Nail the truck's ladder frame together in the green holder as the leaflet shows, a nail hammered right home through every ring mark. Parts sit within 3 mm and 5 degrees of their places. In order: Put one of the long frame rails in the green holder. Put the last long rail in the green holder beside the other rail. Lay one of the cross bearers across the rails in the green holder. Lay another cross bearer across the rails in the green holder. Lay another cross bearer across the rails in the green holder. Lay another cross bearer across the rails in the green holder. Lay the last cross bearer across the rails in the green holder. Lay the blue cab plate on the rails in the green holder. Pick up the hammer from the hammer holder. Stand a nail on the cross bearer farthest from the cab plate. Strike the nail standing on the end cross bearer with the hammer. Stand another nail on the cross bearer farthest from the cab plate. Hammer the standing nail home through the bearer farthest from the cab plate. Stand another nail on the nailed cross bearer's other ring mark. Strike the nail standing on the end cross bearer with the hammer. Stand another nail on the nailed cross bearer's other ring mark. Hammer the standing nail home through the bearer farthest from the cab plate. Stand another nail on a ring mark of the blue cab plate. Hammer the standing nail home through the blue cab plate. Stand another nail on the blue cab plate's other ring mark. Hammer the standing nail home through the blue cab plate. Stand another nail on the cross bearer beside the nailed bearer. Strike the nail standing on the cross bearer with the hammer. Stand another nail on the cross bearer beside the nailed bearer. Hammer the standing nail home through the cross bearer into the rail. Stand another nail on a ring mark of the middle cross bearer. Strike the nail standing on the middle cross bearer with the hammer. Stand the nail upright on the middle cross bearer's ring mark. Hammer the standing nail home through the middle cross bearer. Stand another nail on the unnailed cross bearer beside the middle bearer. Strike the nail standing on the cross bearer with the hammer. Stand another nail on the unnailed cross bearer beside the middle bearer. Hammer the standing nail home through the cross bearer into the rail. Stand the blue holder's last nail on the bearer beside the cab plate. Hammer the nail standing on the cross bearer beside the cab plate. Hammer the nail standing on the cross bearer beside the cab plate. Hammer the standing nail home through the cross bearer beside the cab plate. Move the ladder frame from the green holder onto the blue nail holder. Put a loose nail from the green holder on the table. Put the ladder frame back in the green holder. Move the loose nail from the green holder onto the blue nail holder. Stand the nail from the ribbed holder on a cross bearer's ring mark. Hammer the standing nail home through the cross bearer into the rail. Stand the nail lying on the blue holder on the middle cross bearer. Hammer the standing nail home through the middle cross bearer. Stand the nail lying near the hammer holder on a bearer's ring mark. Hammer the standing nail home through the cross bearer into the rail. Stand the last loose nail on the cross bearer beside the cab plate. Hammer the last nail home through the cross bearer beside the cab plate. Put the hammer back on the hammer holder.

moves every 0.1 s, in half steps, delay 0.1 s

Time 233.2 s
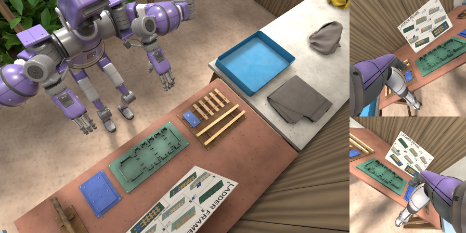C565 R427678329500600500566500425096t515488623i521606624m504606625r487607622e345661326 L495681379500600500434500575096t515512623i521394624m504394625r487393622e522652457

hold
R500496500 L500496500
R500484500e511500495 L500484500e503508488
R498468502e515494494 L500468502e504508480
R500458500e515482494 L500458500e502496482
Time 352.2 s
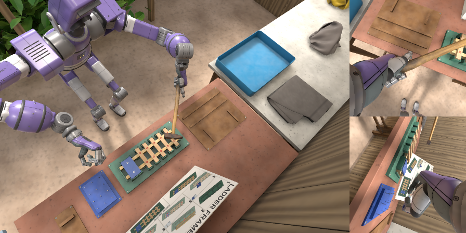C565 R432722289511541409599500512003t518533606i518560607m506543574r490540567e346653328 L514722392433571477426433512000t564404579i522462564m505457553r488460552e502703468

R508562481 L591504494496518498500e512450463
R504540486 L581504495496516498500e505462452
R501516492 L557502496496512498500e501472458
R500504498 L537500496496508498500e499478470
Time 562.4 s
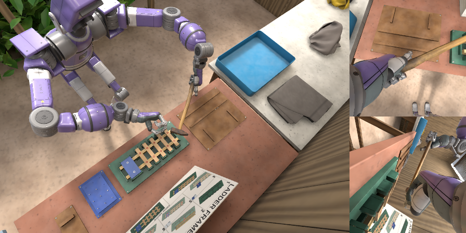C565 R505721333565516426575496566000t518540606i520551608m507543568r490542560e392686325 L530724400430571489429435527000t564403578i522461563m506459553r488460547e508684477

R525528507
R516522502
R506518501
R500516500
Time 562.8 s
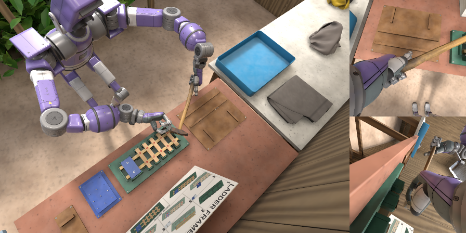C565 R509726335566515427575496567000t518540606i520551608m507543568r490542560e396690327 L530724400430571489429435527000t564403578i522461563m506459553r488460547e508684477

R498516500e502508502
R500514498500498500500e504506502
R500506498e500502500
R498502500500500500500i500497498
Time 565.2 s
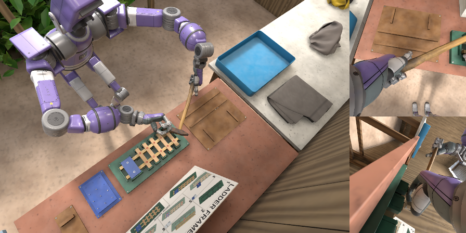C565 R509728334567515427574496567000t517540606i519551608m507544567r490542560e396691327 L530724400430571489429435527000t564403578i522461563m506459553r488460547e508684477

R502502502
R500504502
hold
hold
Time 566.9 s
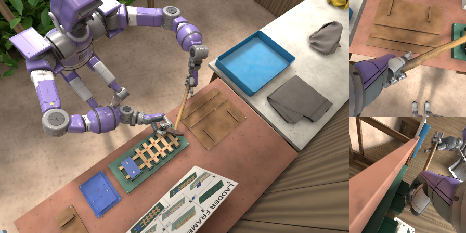C565 R510729335567515427574496567000t517540606i519551608m507544565r490542558e396692327 L525730401431571489429435527000t564403578i522461563m506459552r488459547e507687481

L500500500500500496500
hold
hold
Rt502503499
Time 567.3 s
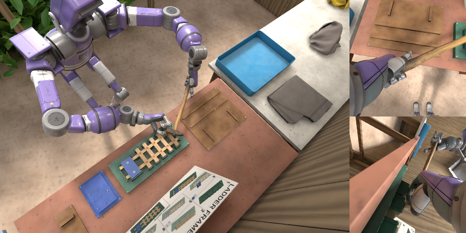C565 R509729335567515427574496567000t517540606i519551608m507544565r490543558e396692327 L525730401432573490428436526000t565403578i522462562m506459552r488459547e507686481

R500500500r500499500
Rt502502499i501497498m500500501r500499501 L500500500
hold
Rm500500502r500500502
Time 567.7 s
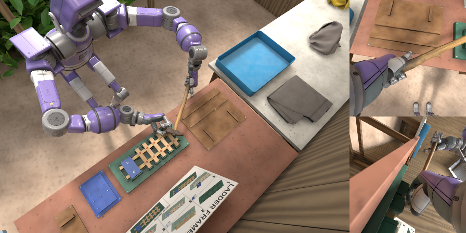C565 R509729335567515427574496567000t517540606i520551608m507544566r490542558e396691327 L525730401432573490428436526000t565403578i522462562m506459552r488459547e507686481

hold
Ri500498498m500500502
Rr500499501
hold
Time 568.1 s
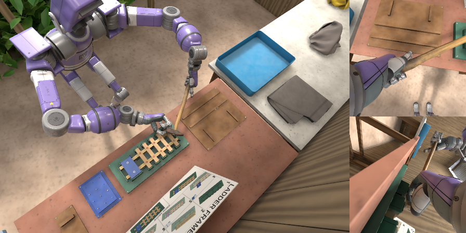C565 R510729335567515427574496567000t517540606i520551608m507544568r490542560e396691327 L525730401432573490428436526000t565403578i522462562m506459552r488459547e507686481

L498500500
hold
L496500500
hold
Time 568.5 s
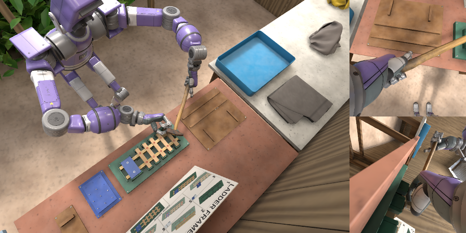C565 R509729335567515427574496567000t517540606i520551608m507544568r490541561e396691327 L525730401432573490428436526000t565403578i522462562m506459552r488459547e507686481

hold
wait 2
Rt500501500i500499499
Rt500501500i500499500
Rt500499500i500501500
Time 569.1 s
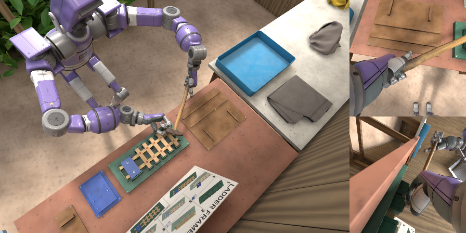C565 R509729335567515427574496567000t517540606i520551608m507544568r490541561e396691327 L524730401432573490428436526000t565403578i522462562m506459552r488459547e507687481

Rt500498500i500502500
Rt500497500i500503500
Rt501496500i500504500
Rt500492501i499510500m500500502r500500502
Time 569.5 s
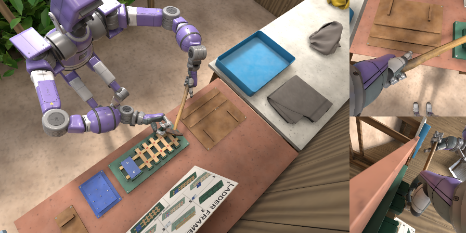C565 R509729335567515427574496567000t517538606i520553608m507544568r490541561e396692327 L524730401432573490428436526000t565403578i522462562m506459552r488459547e507687481

Rt500494501m500499504r500499504
Rt500497500m500499505
Ri499502500r500500503
R491498507r500500502
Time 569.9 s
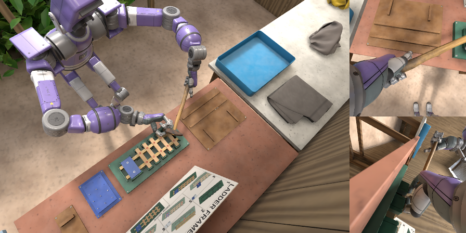C565 R510729335567515427574496567006t517532607i519562608m507543573r490540564e396692327 L524730401432573490428436526000t565403578i522462562m506459552r488459547e507687481

R479494522
R475474525t500499500
R482444518m499500501e493454493
R493436489
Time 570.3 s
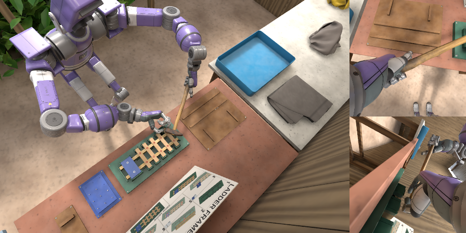C565 R506725339567515427574496567006t518531606i518563608m507543573r490540566e393687326 L524730401432573490428436526000t565403578i522462562m506459552r488459547e507686481

R499450452
R499476434
R500500446
R502508466
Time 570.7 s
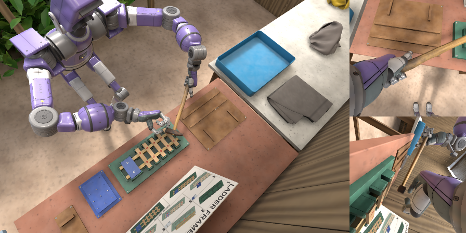C565 R505716329567515427574496567007t518531606i518563608m506543574r490540566e389683324 L524730401432573490428436526000t565403578i522462562m506459552r488459547e507686481

R502506486
hold
R498500500
hold
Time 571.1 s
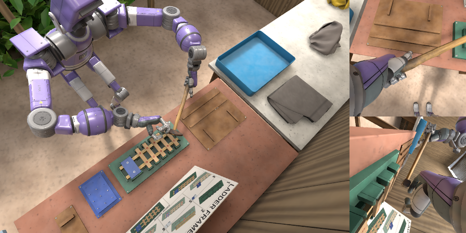C565 R505718326567515427574496567007t518531606i518563608m506543574r490540566e388684324 L524730401432573490428436526000t565403578i522462562m506459552r488459547e507686481

R500502500
R500506502
R498508502
R498508502
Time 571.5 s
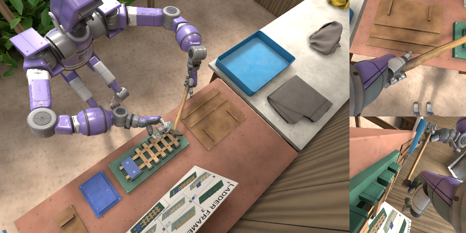C565 R505718326567515427574496567007t518531606i518563608m506543574r490540566e388685324 L524730401432573490428436526000t565403578i522462562m506459552r488459547e507686481

R500508500
R500510498
R500512498
R498514498
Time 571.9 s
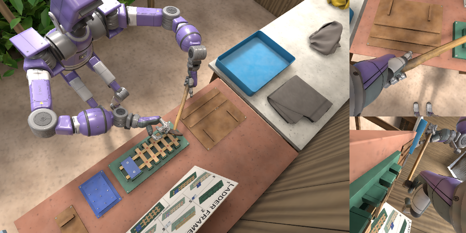C565 R505719326567515427574495567007t518531606i518563608m506543574r490540566e388686324 L524730401432573490428436526000t565403578i522462562m506459552r488459547e507686481

R498514498 L500500498
hold
Ri500498499
hold
